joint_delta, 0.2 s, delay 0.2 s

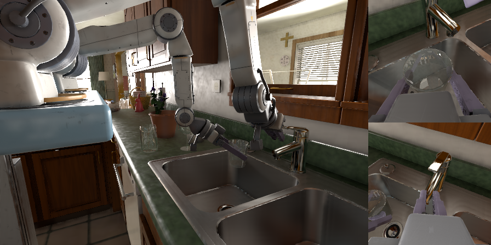R joints 1 55 113 -27 -44 7, 855 -116 323, 77 31 -56, 37 -93 0, 11. L joints -16 67 110 -9 -52 -1, 811 2 239, 74 -34 -58, -43 -90 -2, 66. Torso joints 927. Camera 344 -543 503, 40 89 -21, 91 -42 -2

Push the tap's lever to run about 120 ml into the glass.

R486522434494541526489 L426629262579609510490
